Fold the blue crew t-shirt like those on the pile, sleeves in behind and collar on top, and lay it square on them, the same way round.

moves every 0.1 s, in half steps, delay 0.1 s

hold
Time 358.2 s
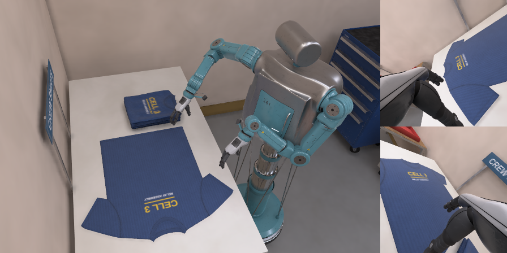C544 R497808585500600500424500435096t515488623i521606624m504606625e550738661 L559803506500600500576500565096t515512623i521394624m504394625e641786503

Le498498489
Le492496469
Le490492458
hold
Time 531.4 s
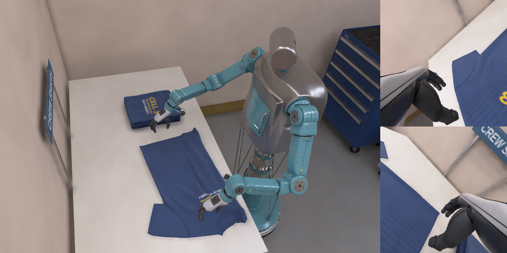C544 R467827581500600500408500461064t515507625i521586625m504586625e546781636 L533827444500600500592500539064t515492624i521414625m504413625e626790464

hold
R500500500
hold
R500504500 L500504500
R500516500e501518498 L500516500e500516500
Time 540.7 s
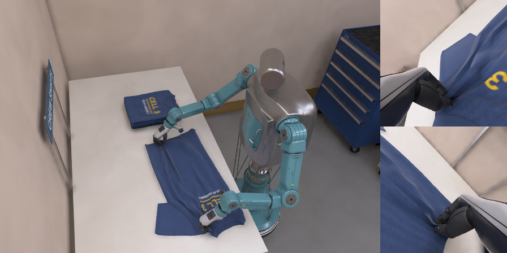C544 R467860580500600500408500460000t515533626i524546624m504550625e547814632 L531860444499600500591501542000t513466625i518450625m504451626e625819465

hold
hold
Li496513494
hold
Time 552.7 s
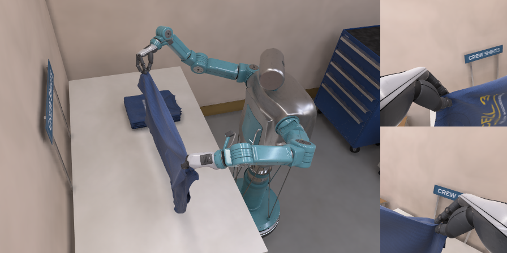C544 R449725578499582443409476466000t514534625i525545624m504550625e521742629 L504724435462582542591526533000t514465625i520451625m504451626e607718445

L492490497499498502500
hold
R500498500
hold
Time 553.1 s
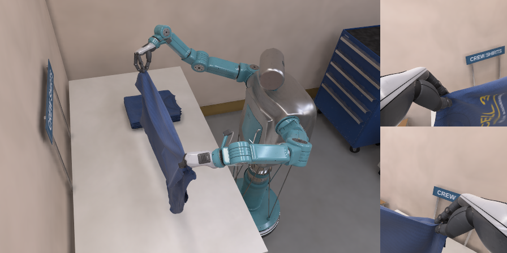C544 R448724578499582443409475466000t514534625i525545624m504550625e521740628 L503723434461582542590526533000t514465625i520451625m504451626e606718446

L500500500
hold
hold
hold
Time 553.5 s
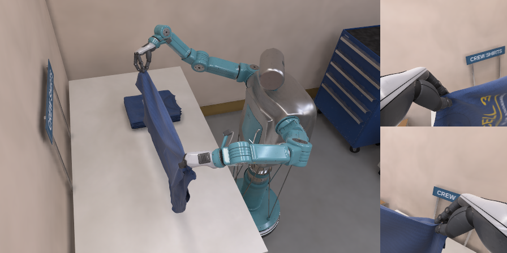C544 R448724578499582443409475466000t514534625i525545624m504550625e521740627 L503723434461582542590526534000t514465625i520451625m504451626e606718446

hold
hold
hold
hold
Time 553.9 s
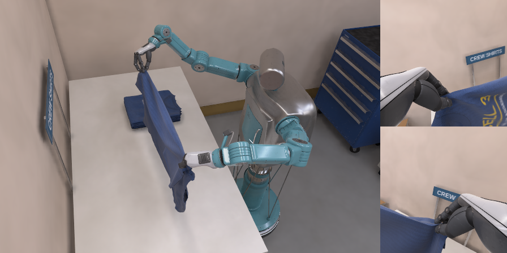C544 R448724578499582443409475466000t514534625i525545624m504550625e521740627 L503723434461582542590526534000t514465625i520451625m504451626e606718446

hold
hold
hold
hold
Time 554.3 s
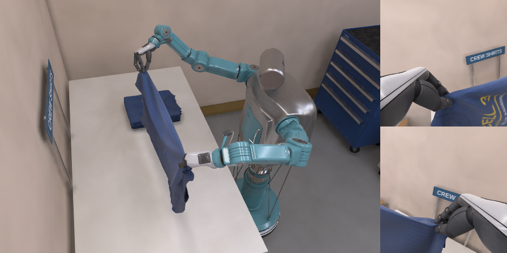C544 R448724578499582443409475466000t514534625i525545624m504550625e521740627 L503723434461582542590526534000t514465625i520451625m504451626e606718446

hold
hold
hold
hold
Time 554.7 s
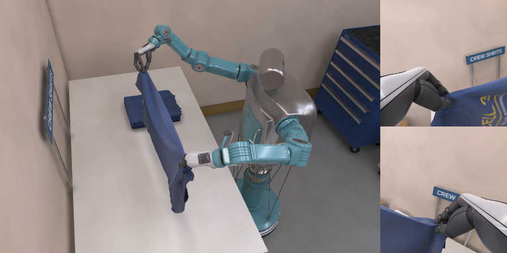C544 R448724578499582443409475466000t514534625i525545624m504550625e521740628 L503723434461582542590526534000t514465625i520451625m504451626e606718446

hold
hold
hold
hold
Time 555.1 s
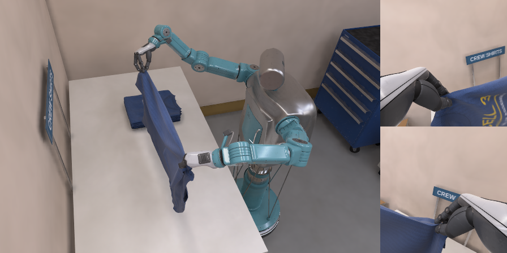C544 R448724578499582443409475466000t514534625i525545624m504550625e521740628 L503723434461582542590526534000t514465625i520451625m504451626e606718446

hold
hold
hold
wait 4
R508506503 L508506503501500498500
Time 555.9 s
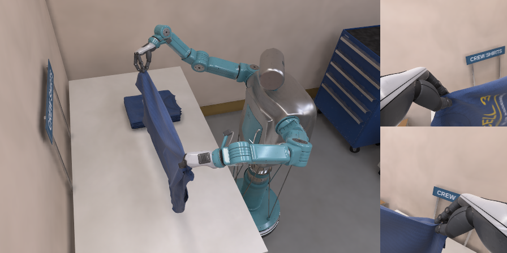C544 R448724578499582443409475466000t514534625i525545624m504550625e521740627 L503723434461582542590526534000t514465625i520451625m504451626e606718446

R515516505 L515514505
R522524510501500498500 L523522508501500498500
R526526511501500496500 L526526509501502496500
R530530511501500496500 L530530511
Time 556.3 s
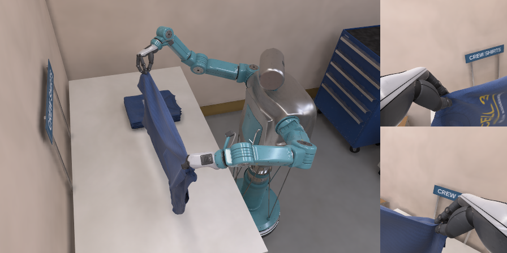C544 R452728579499583444409476466000t514534625i525545624m504550625e520748631 L507727436462582542591525533000t514465625i520451625m504451625e611719443

R534534512499500496500 L533534510501500496500
R536538513500500494500 L536536513504500495500
R535538515502498494500 L536536513504500495500
R533536514502498494500 L536536513502500494500
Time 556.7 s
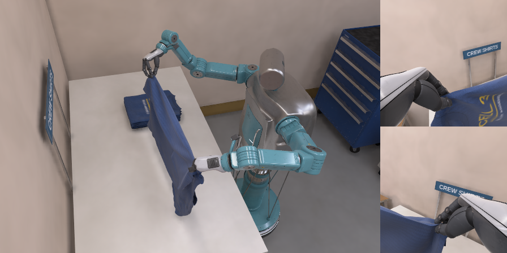C544 R460736582501583444408479467000t514535625i525545624m504550625e520759637 L514735438465583544592521534000t514465625i520451625m504451625e620723440

R534536512 L536536513
R536538513501500496500 L536536513501500496500
R535538515502500494500 L536536513502500494500
R535538515502500494500 L536536513502502494500
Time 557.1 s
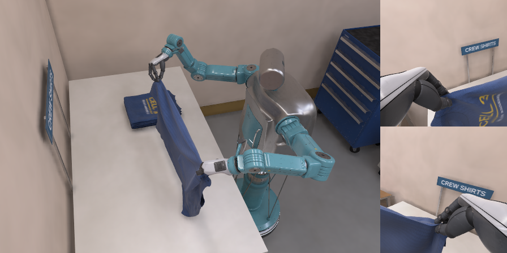C544 R467743585504583445408482466000t514534625i525545624m504550625e522767642 L521743441467583544592518534000t514465625i520451625m504451625e628728437

R536538513502498494500 L536538513502502494500
R536538513 L536538513
R536536513501500496500 L536536513501500496500
R535536515502500494500 L538536513502500494500
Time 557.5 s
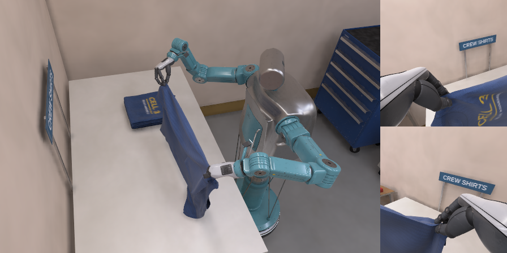C544 R475751588506584446407485466000t514535625i525545624m504550625e526775647 L529751444469584545593515534000t514465625i520451625m504451625e635737435

R533538514502498494500 L536536513502500494500
R533538514502498494500 L536538513502500494500
R536538513 L535536515502502494500
R536536513501500496500 L535536515
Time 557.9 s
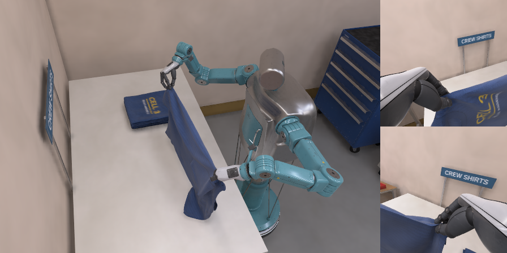C544 R482759590509584447407488465000t514535625i525545624m504550625e530782652 L536758447472584546593512534000t514465625i520451625m504451625e640749433

R536538513502500494500 L536536513502500494500
R536538513502500494500 L536536513
R535538515502500494500 L536536513502500494500
R533536514 L536538513
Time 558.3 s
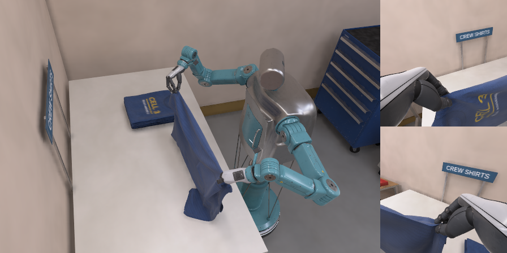C544 R490767593511584448406491466000t514535625i525545624m504550625e535789657 L544766449474584547593509535000t514465625i520451625m504451625e642765434

R533538514502500494500 L536538513502500494500
R536538513m501493497 L536538513502500494500
R536538513502498494500 L536536513502502494500
R535538515 L536536513502502494500
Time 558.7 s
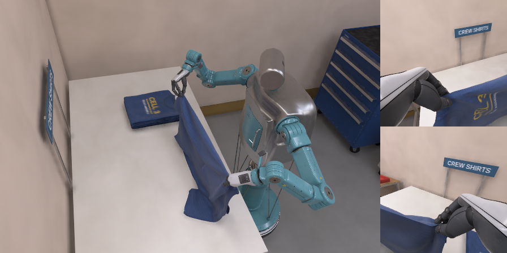C544 R497775596514585448406494466000t514534625i525545624m504550625e542795662 L552774452477584548594505535000t514465625i520451625m504451625e644779437

R535536515502500494500 L535536515
R536536513 L535536515502500494500
R536538513501500496500 L536538513502500494500
R534538512502498494500 L536538513502500494500
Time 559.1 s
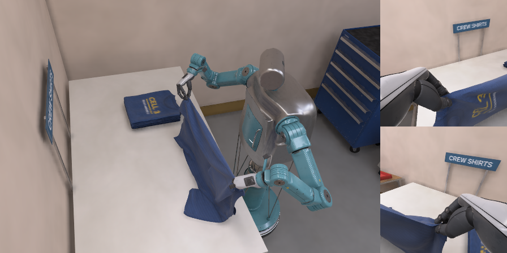C544 R505783599516585449406497466000t514534625i525545624m504550626e550800666 L559782455480584550594502535000t514465625i520451625m504451625e647789442

R533538514 L536538513
R535538515502500494500 L536536513502502494500
R536538513 L536536513502502494500
R534536512501500496500 L534536512502500494500
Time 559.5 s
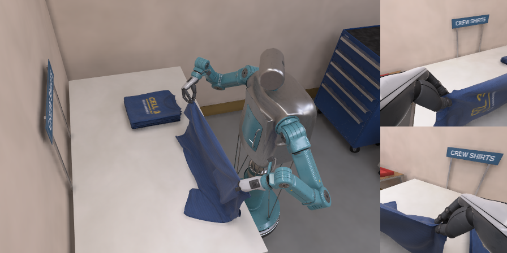C544 R512791601519585450406501466000t514534625i525545624m504550626e559805669 L567790458483584551594499534000t514465625i520451625m504451625e652797449

R533536514504500495500 L533534514502500494500
R531532513 L529532513
R526530509501500496500 L526528509501500496500
R523524508 L523524508501500496500
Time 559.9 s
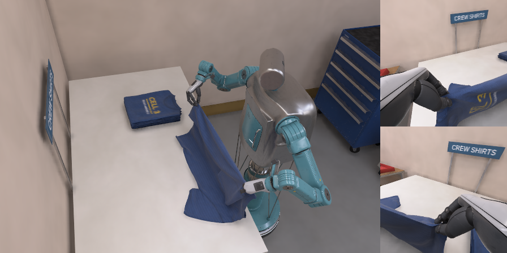C544 R519798604521585451406503466000t514534625i525545624m504550626e568809671 L573796460485584551594496535000t514465625i520451625m504451625e656803456

R519520507 L519520507
R511510504501498498500 L511510504
R504504501
L500500500
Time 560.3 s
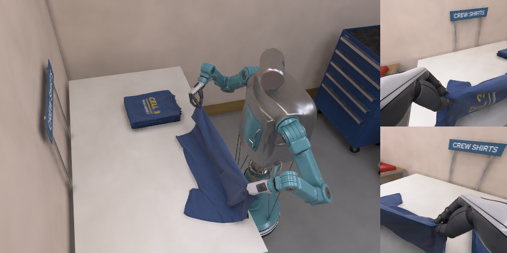C544 R521801605522585451406504465000t514534625i525545624m504550626e572810671 L576799461486584552594495535000t514465625i520451625m504451625e658805459

hold
hold
hold
hold
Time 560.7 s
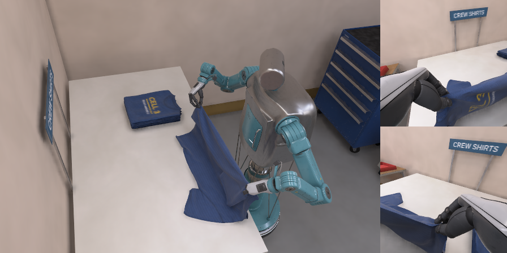C544 R521801605522585451406505465000t514534625i525545624m504550626e572810671 L576799461486584552594495535000t514465625i520451625m504451625e658805459

hold
hold
hold
hold
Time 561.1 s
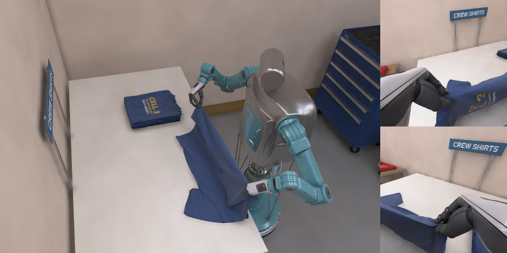C544 R521801605522585451406505465000t513534625i525545624m504550626e572810671 L576799461486584552594495535000t514465625i520451625m504451625e658805459

hold
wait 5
R492506497503500499500 L492506497499500497500
R485514495504500499500 L485514495497500497500
R477520492506500500500 L477520492495502496500
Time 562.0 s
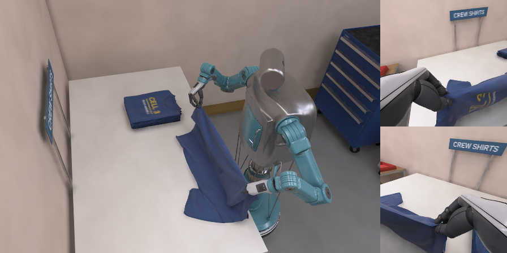C544 R520802604523585452406506465000t513534625i525545624m504550626e571810671 L575800461487585551594494534000t514466625i520451625m504451625e658804458

R476522491507500498500 L474524491496502494500
R472526490509500499500 L470528489494500494500
R469530487511498500500 L468530489494500494500
R467530486511498500500e474502482 L466532488492500493500
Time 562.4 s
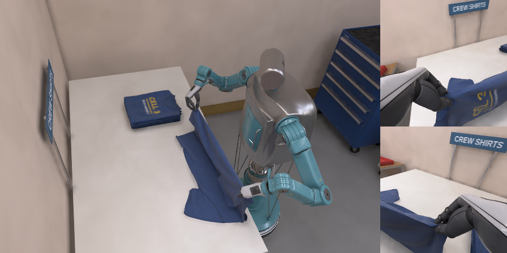C544 R515807602524587458407508465000t513535625i525545624m504550626e567809670 L569805459491587548594491534000t514466625i520451625m504451625e655802454

R467530486511500500500 L464532487492502493500
R467532486509500499500 L464532487492502493500
R466532488509500499500 L464534487494500494500
R466532488511498500500 L464534489494500494500
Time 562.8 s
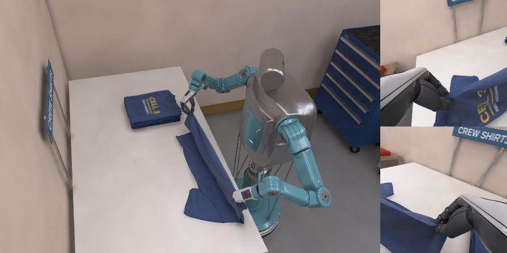C544 R508814600525590464407512465000t513535625i525545624m504550626e562809666 L562812456497590543594488533000t514466625i520451625m504451625e650799449

R465532485511498500500 L464532489492500493500
R465532485511500500500 L464532487492502493500
R466532488511500500500 L464532487494502494500
R466532488511500500500 L464534487494500494500
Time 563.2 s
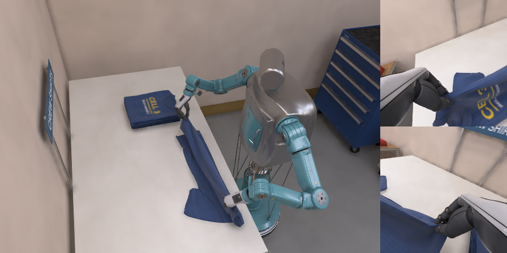C544 R501821597526592472407516466000t513535625i525545624m504550626e556809662 L555820454502592539593484533000t514466625i520451625m504451625e644795445

R467532486511498500500 L464534487492500493500
R467532486511498500500 L464534487492500493500
R465532485509500499500 L464532489492502493500
R465532485509500499500 L464532489492502493500
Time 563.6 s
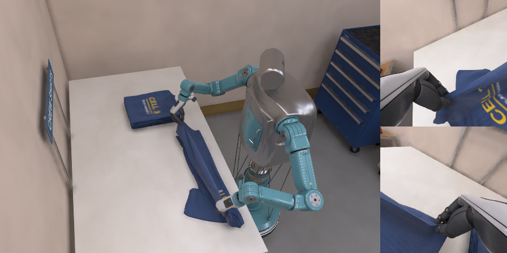C544 R494828595527594479408519466000t513535625i525545624m504550626e551809656 L547827451508594534592480533000t514466625i520451625m504451625e636794443

R465532485511498500500 L462532488492502493500
R466532488511498500500 L462532487494502494500
R467530486511498500500 L462532488493502495500
R465530485510498501500 L464532489491502495500
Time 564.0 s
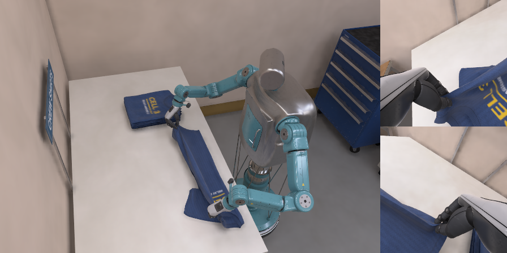C544 R486835592529595487409523466000t513535625i525545624m504550626e547808650 L540834448513595529592477533000t514466625i520451625m504451625e626797444

R465530485510498501500 L464532489492502493500
R465532485508498501500 L464532487492502493500
R465532485508498501500 L462532487493502495500
R464530487510498501500 L462532487491502495500
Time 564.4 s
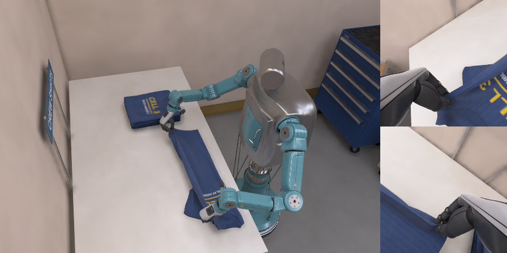C544 R479841589529595494409525466000t513535625i525545624m504550626e542807643 L532841445519595524591474533000t514466625i520451625m504451625e616800447

R465530485511498500500 L462532488491502495500
R465530485511498500500 L464532489492502493500
R465532485510498501500 L464534489492502493500
R465530485510498501500 L464532489491502495500
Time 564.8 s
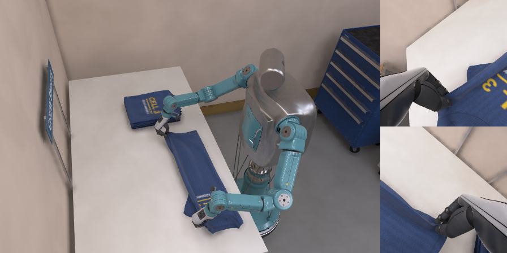C544 R472848587530595501410528467000t513535625i525545624m504550626e537804635 L525847443524595518590471533000t514466625i520451625m504451625e605801450

R467530486508496501500 L464530487493502495500
R469526487508498501500 L466528488493502495500
R472524488508498501500 L472526490493502495500
R476520489 L476522491493502495500
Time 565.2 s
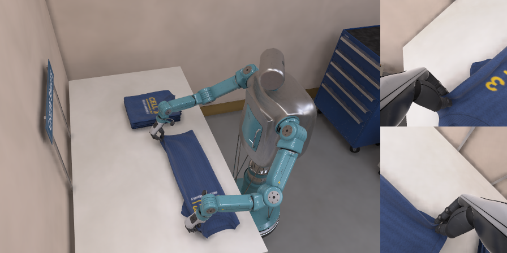C544 R465854584530595508411531467000t513535625i525545624m504550626e533800625 L517854440528595514589469533000t514466625i520451625m504451625e596800454

R481516493504498501500 L479516493
R491510497 L489508496498502499500
R496502499502500501500
L500500500
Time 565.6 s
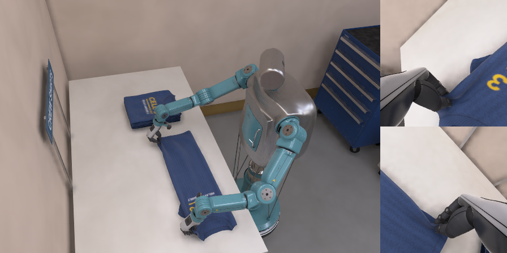C544 R462857583530595511411531467000t513535625i525545624m504550626e532798621 L514857439530595511589468532000t514466625i520451625m504451625e592800456

hold
hold
hold
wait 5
R508492503497500501500 L508492503
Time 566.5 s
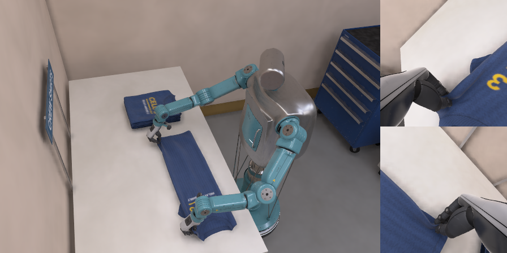C544 R462857583529595511411531467000t513535625i525545624m504550626e532798621 L514857439529595511589469532000t514466625i520451625m504451625e592800456

R514484507496502501500 L517482506501498503500
R524476511493502502500 L524474509504498506500
R528472510491502501500 L528472510506498506500
R531468513491502501500 L533468510508498507500
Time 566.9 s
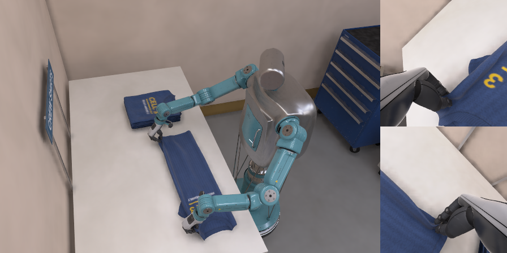C544 R465853584528596507410529467000t513535625i525545624m504550626e535802629 L518853440527596513590471533000t514466625i520451625m504451625e599801453

R533464516489502500500 L536464511508498507500
R537462515489502500500 L538460512507498509500
R539462516489502500500 L538460512507496509500
R540462514487502502500 L540460512508496507500
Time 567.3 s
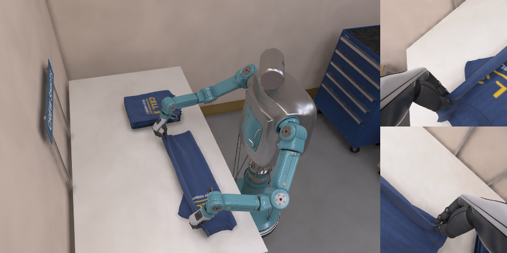C544 R473845587527596499409525466000t513535625i525545624m504550626e540806639 L525845443520596518591475533000t514466625i520451625m504451625e611801448

R537462515487502502500 L540460514510498508500
R537462515489502500500 L540460514509498510500
R537462515489502500500 L538460512507498509500
R537462515487502500500 L538460512508496507500
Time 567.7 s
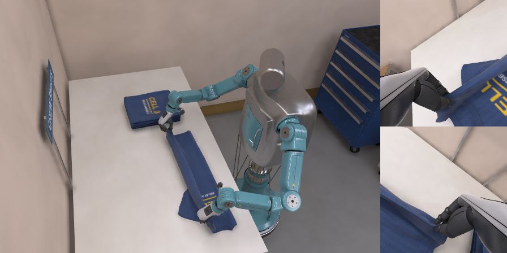C544 R480837589525596491408521466000t513535625i525545624m504550626e545808647 L533837446513596524592479534000t514466625i520451625m504451625e622798445

R537460515487502500500 L540460512510496508500
R537460515489502500500 L540460512510498508500
R539462516489502500500 L540460512508498507500
R539464516489502500500 L540460514508498507500
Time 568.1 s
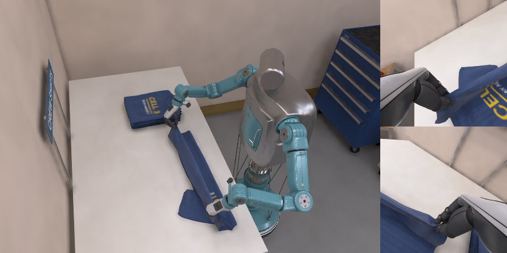C544 R488829592524595482408517466000t513535625i525545624m504550626e550809654 L541828449507595530592483534000t514466625i520451625m504451625e633794442

R537462515489500500500 L540460514508500507500e549478494
R537462515489500500500 L540462512508500507500e547482498
R539462516488500498500 L540462512508498507500
R539464516488502498500 L540462514508498507500
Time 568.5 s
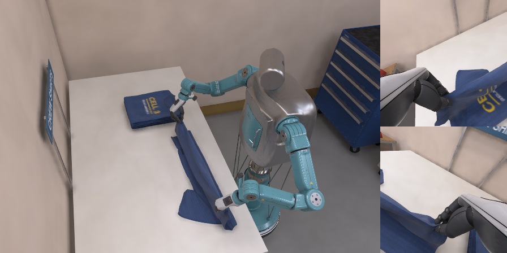C544 R496821595523594474407513465000t513535625i525545624m504550626e555809660 L549820452501594535593486534000t514466625i520451625m504451625e643791442

R537462515489502500500 L540462514508500507500
R537462515489500500500 L540462514508500507500
R539462516489500500500 L540462512508500507500
R538462518489500500500 L540462512508500507500
